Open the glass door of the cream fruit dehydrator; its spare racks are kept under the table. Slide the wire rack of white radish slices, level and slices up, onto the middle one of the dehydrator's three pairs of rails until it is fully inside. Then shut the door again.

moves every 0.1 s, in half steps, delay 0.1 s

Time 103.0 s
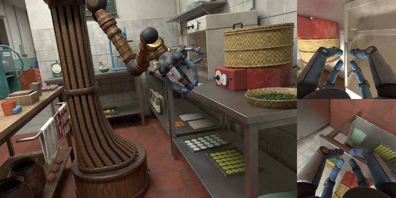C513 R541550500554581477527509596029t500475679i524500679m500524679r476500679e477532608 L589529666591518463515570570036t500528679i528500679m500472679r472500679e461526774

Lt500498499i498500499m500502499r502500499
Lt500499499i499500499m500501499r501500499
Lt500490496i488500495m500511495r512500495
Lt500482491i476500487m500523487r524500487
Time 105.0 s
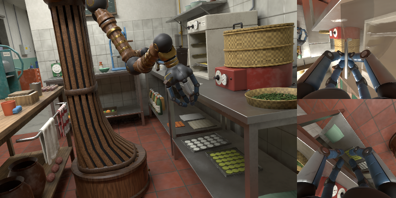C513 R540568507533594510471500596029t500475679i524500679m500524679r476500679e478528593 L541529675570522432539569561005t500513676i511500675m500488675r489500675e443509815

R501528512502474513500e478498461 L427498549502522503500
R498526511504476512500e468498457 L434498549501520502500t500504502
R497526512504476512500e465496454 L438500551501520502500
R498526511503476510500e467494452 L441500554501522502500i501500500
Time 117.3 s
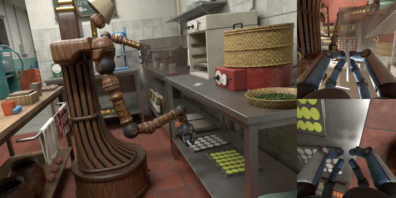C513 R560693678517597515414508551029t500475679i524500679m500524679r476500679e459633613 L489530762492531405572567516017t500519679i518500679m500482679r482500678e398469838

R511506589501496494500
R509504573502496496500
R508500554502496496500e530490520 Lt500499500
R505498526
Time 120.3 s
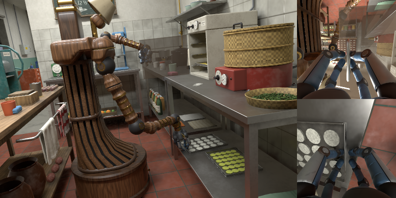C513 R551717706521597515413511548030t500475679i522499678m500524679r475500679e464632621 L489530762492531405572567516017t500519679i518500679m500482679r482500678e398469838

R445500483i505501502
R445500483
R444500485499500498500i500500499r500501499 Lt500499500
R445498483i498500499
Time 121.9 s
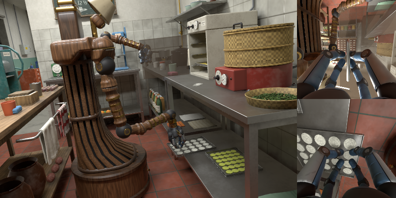C513 R542704693514598515412505548030t500475679i525500679m500524679r475500678e447636623 L489530762492531405572567516017t500518679i518500679m500482679r482500678e398469838

R587492473506498515500
R588492474505500516500
R584492475505500514500
R574492479504498512500
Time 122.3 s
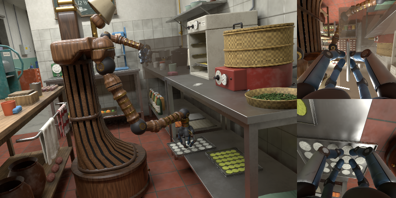C513 R560703688503598517412494547030t500475679i525500679m500524679r475500678e474628615 L489530762492531405572567516017t500518679i518500679m500482679r482500678e398469837

R560494483504500509500
R545494486503500508500
R526496491
hold
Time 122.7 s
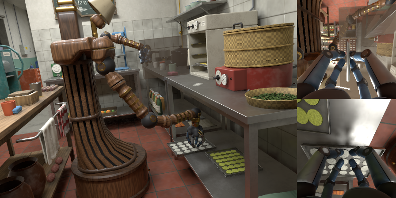C513 R573703685495598519413486546030t500475679i525500679m500524679r475500678e490619615 L489530762492531405572567516017t500518679i518500679m500482679r482500678e398469837

R499498498
hold
R499502498
R500516503500504500500
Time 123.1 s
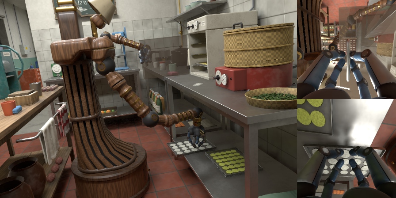C513 R574702685494598520413486546030t500475679i525500679m500524679r475500678e491618615 L489530762492531405572567516017t500518679i518500679m500482679r482500678e398469837

R501532504500506500500
R502538506502506499500
R499538506502506499500
R498532504
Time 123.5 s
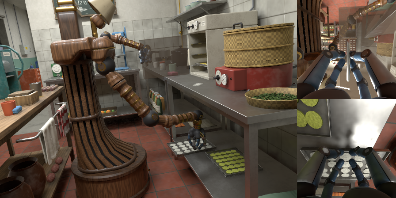C513 R575708686495598520414485549030t500475679i525500679m500524679r475500678e492618617 L489530762492531405572567516017t500518679i518500679m500482679r482500678e398469837

R498528501
R500526500
R498524501
R500514500
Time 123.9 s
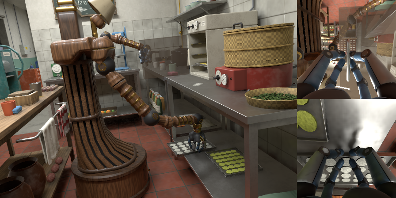C513 R575716686495598520415485550030t500475679i525500679m500524679r475500678e493618620 L489530762492531405572567516017t500518679i518500679m500482679r482500678e398469837

Rr500500501
Ri501499501
Rt500497502 Lt500499499
Rt500499502i500499501m500498500r503500500
Rt500503501i497499501m500495500r506500500
Rt500503501i496499501
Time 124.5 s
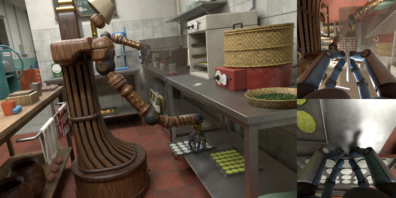C513 R575717686496598520415486551027t500478678i524501678m500524679r476500679e493617620 L489530762492531405572567516017t500519679i518500679m500482679r482500678e398470838

R496506501t500504500i496499500m500494499r506500499
Rt500504500i496499500m500494499r506500499
Rt500503501i496499501m500495500r506500500 Lr499500501
Rt500501501m500496500 Lt500499500
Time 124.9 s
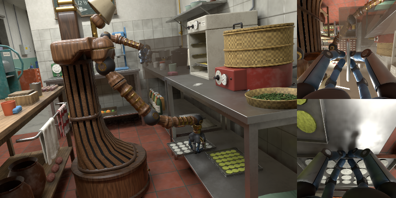C513 R575717686496598520415486551015t500483678i518500678m500518679r482500679e493618620 L489530762492531405572567516017t500519679i518500679m500482679r482500678e398470838

Rt500497501i496500501m500496501r505499500
Ri501500500m500495500r506499499
Rm500500499r507499499
Rt500508497i489501494m500490494r511500494
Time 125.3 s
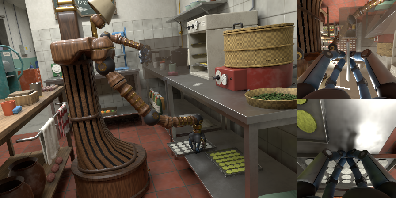C513 R575717686496598520415486550012t500482679i516499680m500514680r487500680e493618620 L489530762492531405572567516018t500519679i518500679m500482679r482500679e398470838

Rt500517491i476501486m500479486r521500486 Lr499499501
Rt500523486i466501477m500469478r530499477
Ri471503480e511492494
Re521484484
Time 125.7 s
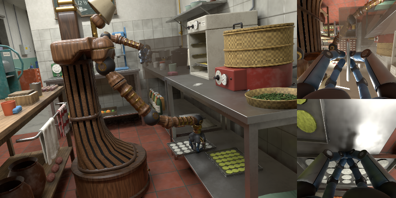C513 R575717686496598521415486551006t500486677i511497677m500512678r489501678e493618620 L489530762492531405572567516017t500519679i518500679m500482679r482500679e398470838

Ri473505481e524482482
Ri473506481e522482483 Lr498500500
Re525480484
Re526478485
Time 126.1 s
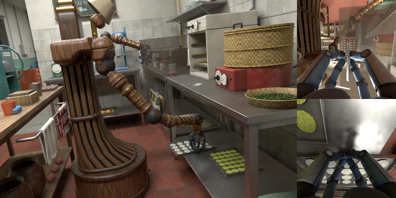C513 R575717686496598520415486551005t500487677i511497677m499512678r489501678e497614616 L489530762492531405572567516017t500519679i518500679m500482679r482500679e398470838

Re525478486
Rt500518488i474507482r529497479e526476488
Re526476488
Re527474490
